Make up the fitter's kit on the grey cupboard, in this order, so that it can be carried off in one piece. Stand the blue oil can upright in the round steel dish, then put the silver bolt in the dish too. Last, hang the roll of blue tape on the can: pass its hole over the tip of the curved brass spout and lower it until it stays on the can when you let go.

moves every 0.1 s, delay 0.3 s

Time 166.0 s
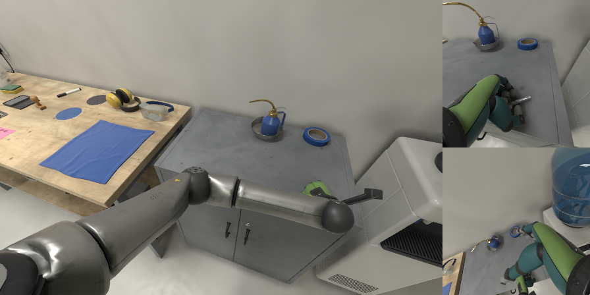C544 R610532330430554547568530567096t515488623i521606624m504606625r487607622l472604602e638566238 L587637329552585512522500402012t517472606i518434608m506457573r490460566l479461559e484596315

Lt500495500i500505500
Li500505500
Li501506500
Lt500498500i501506500
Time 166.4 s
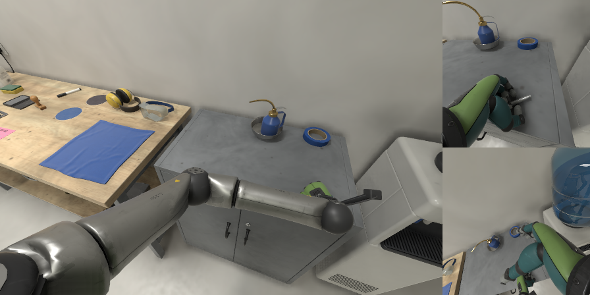C544 R610532330430554547568530567096t515488623i521606624m504606625r487607622l472604602e638566238 L587638330552585511522500402009t517471607i518437608m506457573r490460566l479461559e484597315

Lt500498500i501506500
Lt500498500i500506500
Lt500497500i500500499
Lt500497500i500499499
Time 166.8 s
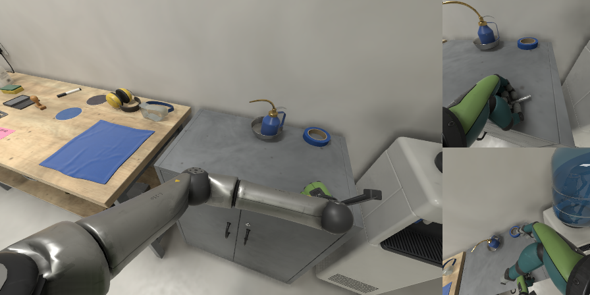C544 R610532330430554547568530567096t515488623i521606624m504606625r487607622l472604602e638566238 L587638330552585511522500402001t517467607i519444609m506457573r490460566l479461559e484596315

Lt501499499i501504498r500500499
Lt501496497i501507497m500500498r500500497l500500498
Lt501494495i502510495m500500497
Lm500500497r500500497l500500497
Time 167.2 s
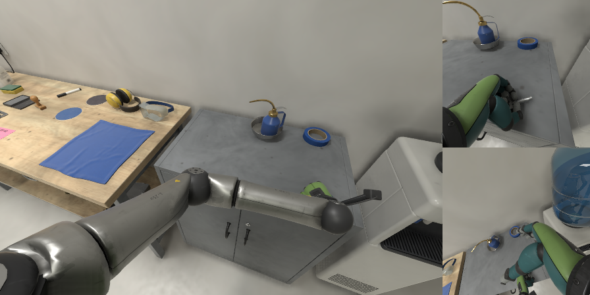C544 R610532330430554547568530567096t515488623i521606624m504606625r487607622l472604602e638566238 L587638329552585511522500402000t517465607i519444608m506457573r490460566l479461559e484597315

Lt500491496m500500497r500500497
Lm500500497r500500497l501499498
Lm500500497r500500497l501499498
hold
